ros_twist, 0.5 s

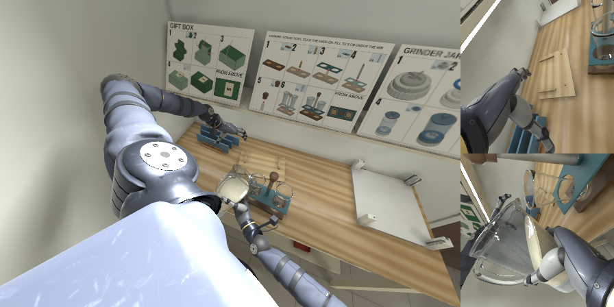R 252 305 180, -30 88 37, 63 47 -62, 96, tips 13 -8 124, 20 111 121, 2 107 125, -13 106 121, -29 106 101. L 419 532 185, 0 0 -100, -92 40 0, 96, tips 15 36 106, 21 -130 107, 4 -131 108, -13 -131 105, -31 -124 85. Base. Head 55 50. Camera 95 65 776, 37 53 -77, 82 -57 0

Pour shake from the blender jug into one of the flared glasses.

right_twist: {linear: {x: -0.003, y: 0.002, z: 0.019}, angular: {x: 0.10, y: 0.17, z: -0.06}}
right_gripper: {position: 0.087}
right_thumb: {thumb_x: 0.000, thumb_y: 0.000, thumb_z: 0.000}
right_index: {index_x: 0.000, index_y: 0.000, index_z: 0.000}
right_middle: {middle_x: 0.000, middle_y: 0.000, middle_z: 0.000}
right_ring: {ring_x: 0.000, ring_y: 0.000, ring_z: 0.000}
right_little: {little_x: 0.000, little_y: 0.000, little_z: 0.000}
left_twist: {linear: {x: 0.000, y: 0.000, z: 0.000}, angular: {x: 0.00, y: 0.00, z: 0.00}}
left_gripper: {position: 0.096}
left_thumb: {thumb_x: 0.000, thumb_y: 0.000, thumb_z: 0.000}
left_index: {index_x: 0.000, index_y: 0.000, index_z: 0.000}
left_middle: {middle_x: 0.000, middle_y: 0.000, middle_z: 0.000}
left_ring: {ring_x: 0.000, ring_y: 0.000, ring_z: 0.000}
left_little: {little_x: 0.000, little_y: 0.000, little_z: 0.000}
cmd_vel: {linear: {x: 0.000, y: 0.000}, angular: {z: 0.000}}
head: {pan: 0.00, tilt: 0.00}
